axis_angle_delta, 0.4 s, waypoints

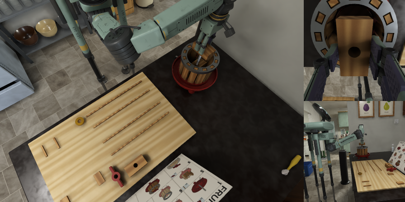R 592 337 1000, -1 0 -100, 18 -98 0, 46. Base. Camera 938 -102 1551, -36 19 -91, 46 89 0

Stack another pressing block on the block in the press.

position: 0.0 0.0 -3.3; gripper: 3.6
base: 0.0 0.0 0.0
